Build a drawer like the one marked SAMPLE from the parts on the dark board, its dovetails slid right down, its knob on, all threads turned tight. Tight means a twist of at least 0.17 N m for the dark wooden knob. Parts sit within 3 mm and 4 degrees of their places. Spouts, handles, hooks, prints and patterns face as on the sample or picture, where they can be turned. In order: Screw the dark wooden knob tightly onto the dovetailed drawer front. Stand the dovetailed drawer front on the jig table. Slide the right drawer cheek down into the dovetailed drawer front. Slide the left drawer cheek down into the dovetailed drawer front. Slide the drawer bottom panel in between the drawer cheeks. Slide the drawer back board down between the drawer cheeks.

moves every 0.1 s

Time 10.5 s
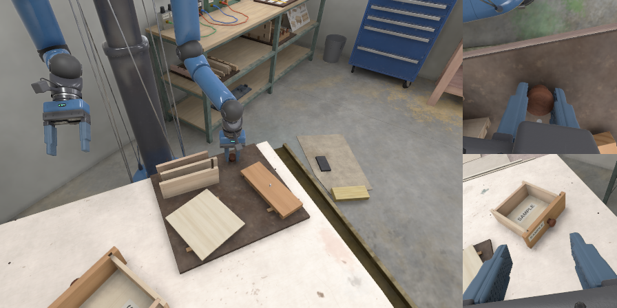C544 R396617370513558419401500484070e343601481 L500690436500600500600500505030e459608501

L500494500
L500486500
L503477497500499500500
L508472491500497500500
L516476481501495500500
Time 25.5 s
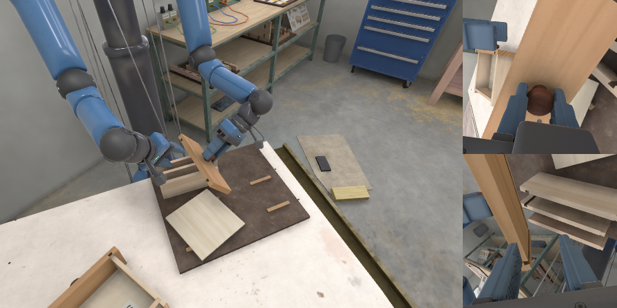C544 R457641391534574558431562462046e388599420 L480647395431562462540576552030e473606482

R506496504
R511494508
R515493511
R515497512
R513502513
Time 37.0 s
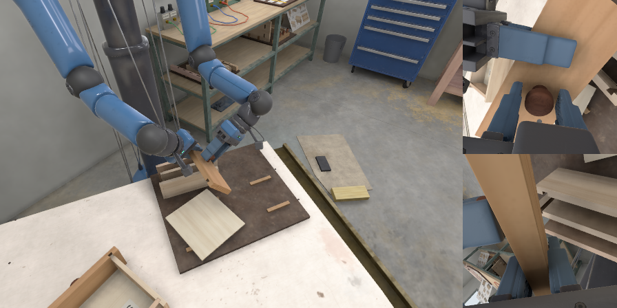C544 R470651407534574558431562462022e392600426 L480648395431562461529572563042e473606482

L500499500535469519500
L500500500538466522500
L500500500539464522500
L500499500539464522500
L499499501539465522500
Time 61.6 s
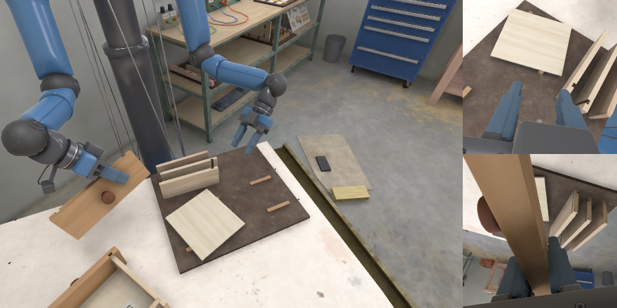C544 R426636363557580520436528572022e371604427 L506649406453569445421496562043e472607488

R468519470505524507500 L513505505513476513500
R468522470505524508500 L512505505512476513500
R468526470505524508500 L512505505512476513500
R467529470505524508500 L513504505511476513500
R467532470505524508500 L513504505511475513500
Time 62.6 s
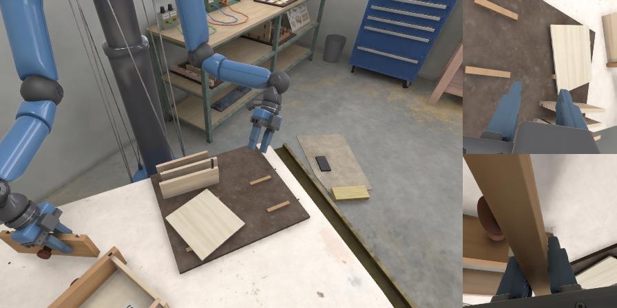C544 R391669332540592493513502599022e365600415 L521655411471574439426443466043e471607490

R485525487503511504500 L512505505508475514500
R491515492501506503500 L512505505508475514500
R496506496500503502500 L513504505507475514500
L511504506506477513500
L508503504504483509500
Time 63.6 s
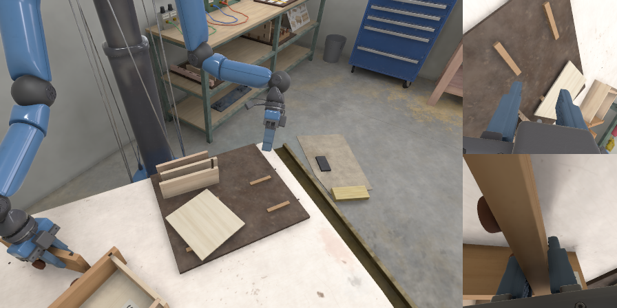C544 R387677328535593491524500597022e365597409 L529658415482576438478435427043e470608491

hold
hold
R500502500
R500506500
R500511501
R500514500500500501500
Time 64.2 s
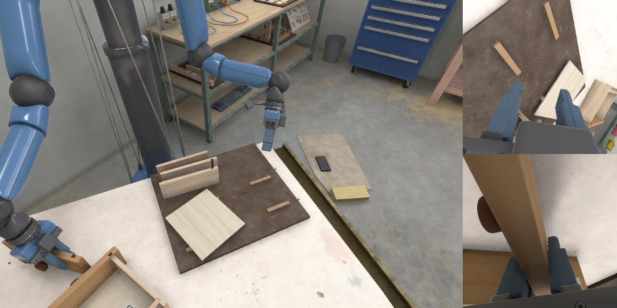C544 R387681328535593491524500597022e365596408 L529658415482576438478435427043e470608491

R499512500 L500500500
R499508500
R500505501
R500502501
hold
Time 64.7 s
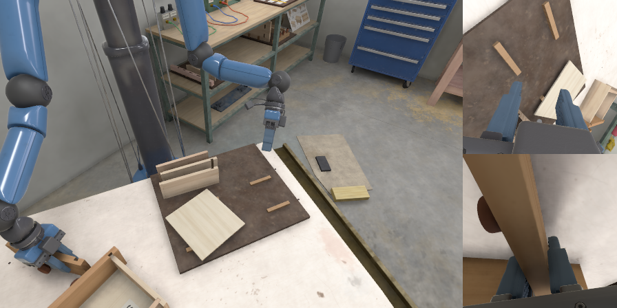C544 R387685328534593491524500597022e365595405 L529658415482576438478435427043e470607491

R500502501500500500520
hold
hold
hold
hold
hold
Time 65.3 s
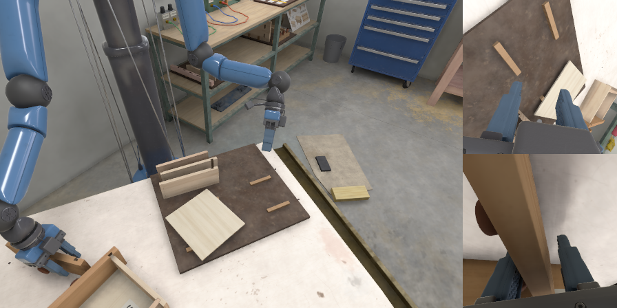C544 R387685328535593491524500597042e365595405 L529658414482576438478435427043e470608491

hold
hold
hold
hold
R498495500
R495489501
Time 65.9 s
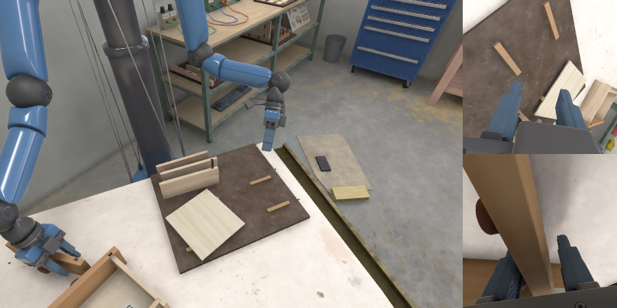C544 R387684328535593491524500597042e365595405 L529658414482576438478435427043e470608491

R492480502
R491472503
R494469507500498500500
R501469512501497501500
R513472519502494503500
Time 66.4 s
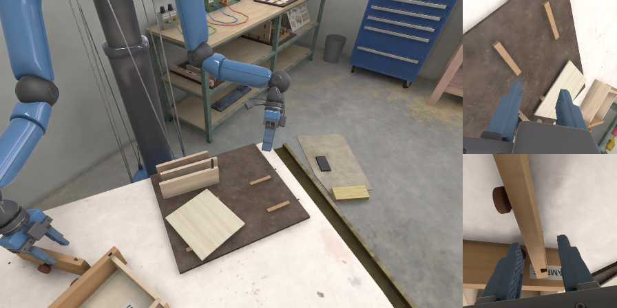C544 R384670331534594492522500597042e364600414 L529658415482576438478435427043e470608491

R524476527502492504490
R531480532502491505500
R534482534502490505500
R535485535502489505500
R535488535502489505500
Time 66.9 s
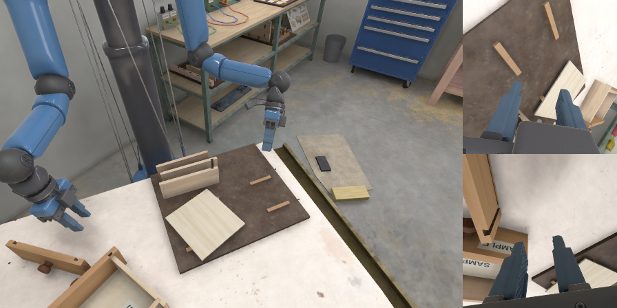C544 R400659348526597500505498600032e369604426 L529658415482576438478435427043e470608491

R535491535501490506500
R535494535501490506500
R536498535501490505500
R536500535500490505500
R535503535499490506500
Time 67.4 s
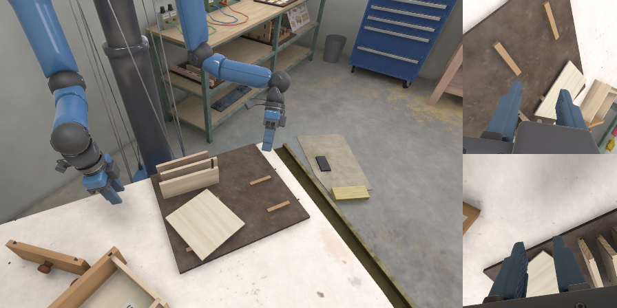C544 R419656368514599505486497599032e373606435 L529658415482576438478435427043e470608491

R535507534498490505500
R535510533498491505500
R534512533498492505500
R533515531498492504500
R530516527498492503500
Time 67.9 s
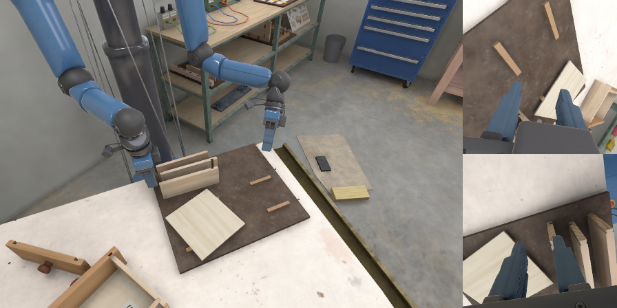C544 R438662386503600502470499595032e378606439 L529658415482576438478435427043e470608491

R522513520498494502500
R513508513499497501500
R506504506
R501501501500500500500
hold
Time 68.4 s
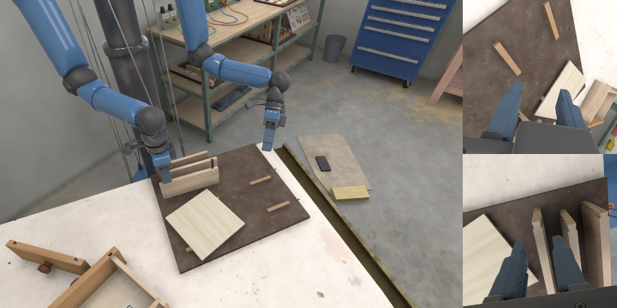C544 R445667392500600500464500593032e381605440 L529658415482576438478435427043e470608491

hold
R500503500
R500507501
R500511501
R500516500
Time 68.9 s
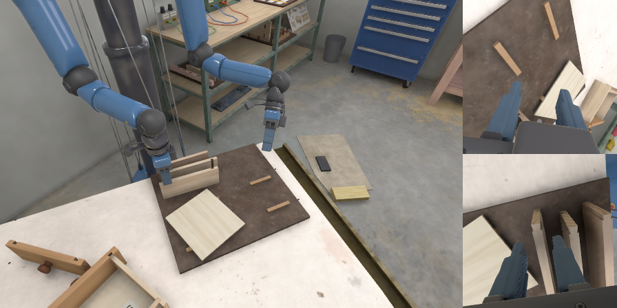C544 R445670392500600500464500593032e381605440 L529658415482576438478435427043e470608491

R500517500500499500500
R500516500
R500511500
R500506500
hold
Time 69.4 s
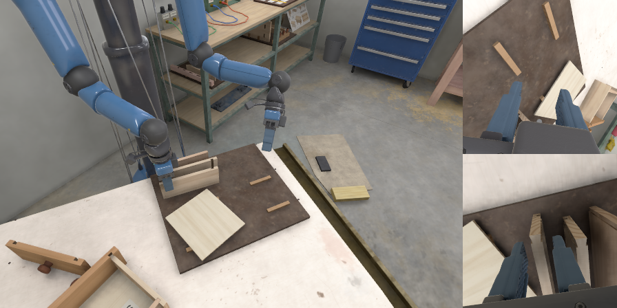C544 R445677392500600500463500593032e382605439 L529658415482576438478435427043e470608491

hold
R500500500500500500468
hold
hold
hold
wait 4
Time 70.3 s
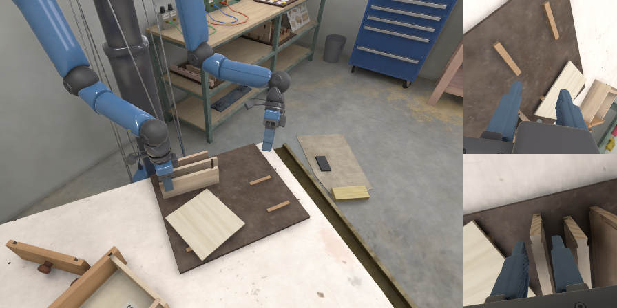C544 R445677392500600500463500593022e382605439 L529658415482576438478435427043e470608491

hold
hold
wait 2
R499496500
R497490500
R494479497
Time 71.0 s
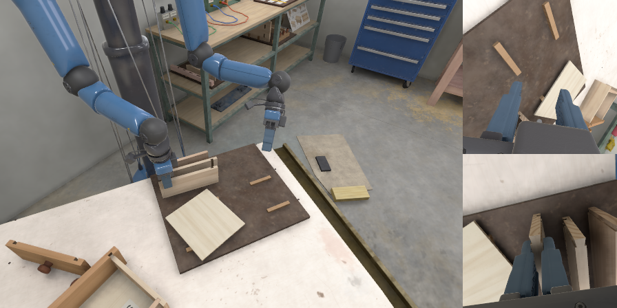C544 R445675392500600500463500593011e381605439 L529658414482576438478435427043e470608491

R488469495
R482463493
R478463490500499500500
R476469481500494500500
R474478473501489500500
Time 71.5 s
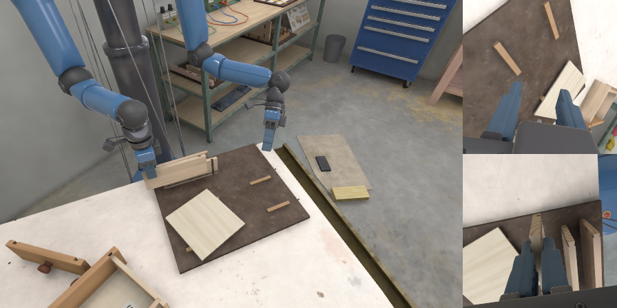C544 R435657386500600500460500591011e376606441 L529658415482576438478435427043e470608491

R473488465501485500500
R472495460500481500500
R472498458499479500500
R472498457499479499500
R472498457500479499500
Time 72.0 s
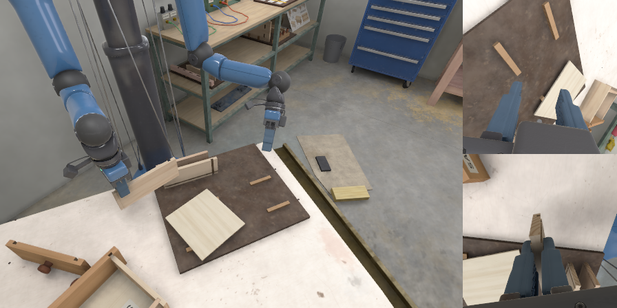C544 R419654365500600500430500572011e377605432 L529658414482576438478435427043e470608491

R472498458500479500500
R472498457499479500500
R472498457499479500500
R473497459500480500500
R475497463500482500500
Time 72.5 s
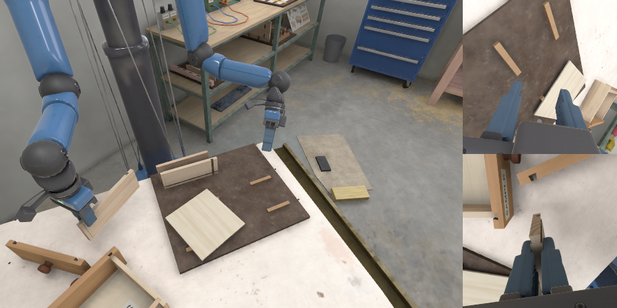C544 R404653341500600500408500539011e377600416 L529658414482576438478435427043e470608491

R482498473500486500500
R489498483500491500500
R495498492
R499498498500499500500
hold
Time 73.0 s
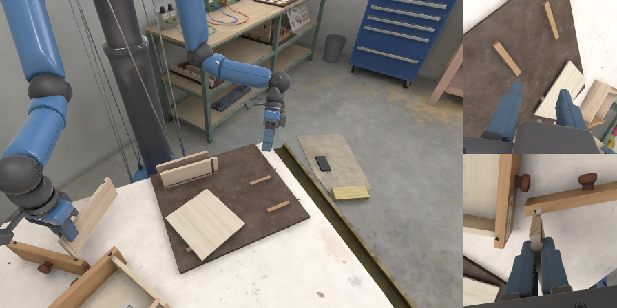C544 R398653333500600500403500524011e376596409 L529658414482576438478435427043e470608491

hold
hold
hold
R500501501
R499503501
R499505500
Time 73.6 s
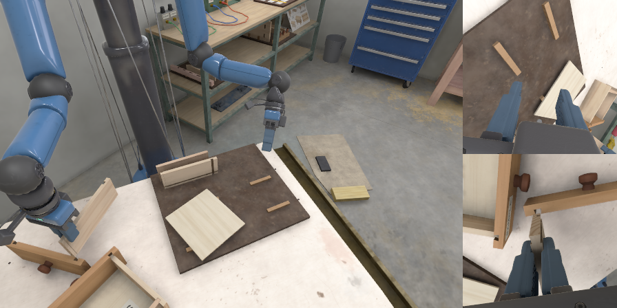C544 R398654333500600500403500524011e376597410 L529658414482576438478435427043e470608491

R499507499500500499500
R499508499
R499508501
R500507501
R500506500
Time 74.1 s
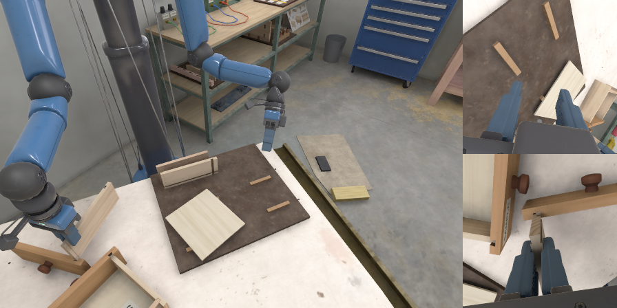C544 R398658333500600500403501524011e376597410 L529658414482576438478435427043e470608491

R500505500
R500502500
hold
R500500501
hold
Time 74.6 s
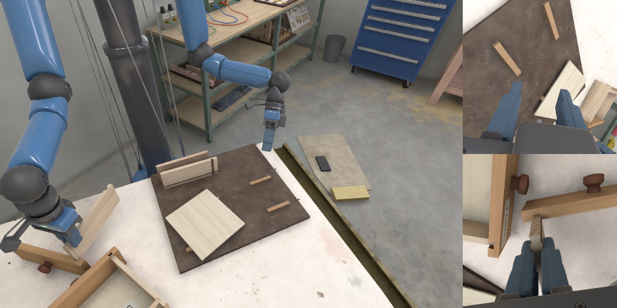C544 R398660332500600500403501524011e376597410 L529658414482576438478435427043e470608491

hold
R500501500
R500504500
R500509500
R500514500
